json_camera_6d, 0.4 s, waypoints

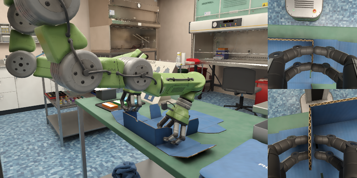R 122 205 796, -44 90 -2, -41 -18 89, 8, tips 19 -13 129, 18 11 128, -18 11 130, -18 -13 130. L -23 109 979, -15 98 10, -55 -17 82, 0, tips 18 9 130, 18 -5 130, -18 -7 130, -18 5 127. Base. Camera 383, -1 -98 -21
{"right": {"position": [0.122, 0.205, 0.796], "rotation": [-0.796, -0.402, -0.452, -0.415, -0.182, 0.892], "gripper": 0.008, "thumb": [0.019, -0.013, 0.129], "index": [0.018, 0.011, 0.128], "middle": [-0.018, 0.011, 0.130], "ring": [-0.018, -0.013, 0.130]}, "left": {"position": [-0.023, 0.109, 0.979], "rotation": [-0.823, -0.067, -0.565, -0.548, -0.172, 0.819], "gripper": 0.000, "thumb": [0.018, 0.009, 0.130], "index": [0.018, -0.005, 0.130], "middle": [-0.018, -0.007, 0.130], "ring": [-0.018, 0.005, 0.127]}, "base": [0.000, 0.000, 0.000]}

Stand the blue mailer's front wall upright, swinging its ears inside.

{"right": {"position": [0.129, 0.203, 0.798], "rotation": [-0.802, -0.378, -0.462, -0.419, -0.195, 0.887], "gripper": 0.019, "thumb": [0.019, -0.019, 0.131], "index": [0.018, 0.019, 0.131], "middle": [-0.018, 0.019, 0.131], "ring": [-0.018, -0.019, 0.131]}, "left": {"position": [-0.026, 0.114, 0.978], "rotation": [-0.828, -0.074, -0.555, -0.538, -0.169, 0.826], "gripper": 0.000, "thumb": [0.018, 0.007, 0.130], "index": [0.018, -0.002, 0.129], "middle": [-0.018, -0.005, 0.129], "ring": [-0.018, 0.005, 0.129]}, "base": [0.000, 0.000, 0.000]}
